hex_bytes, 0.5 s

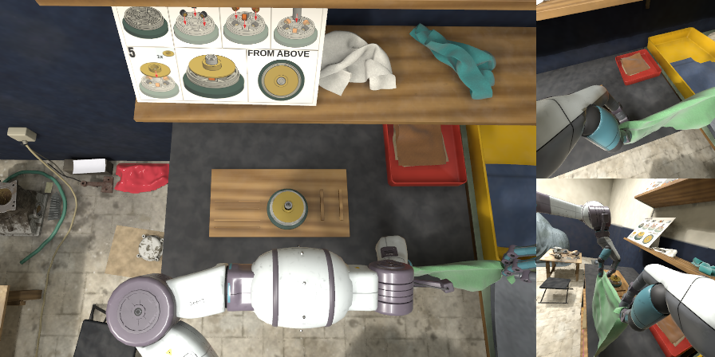R 567 903 17, -38 92 -11, -78 -26 57, 0, tips 21 50 152, 30 68 154, 6 67 153. L 324 960 20, 35 87 -35, 1 -37 -93, 0, tips 23 -53 151, 31 -71 154, 6 -66 152. Base. Camera 1209, 0 97 26, 100 0 0

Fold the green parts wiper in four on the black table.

8EB76082282D84C822FFF8008008008008008008008008007D59018756F17FC79CFFF800800800800800800800800800800800800
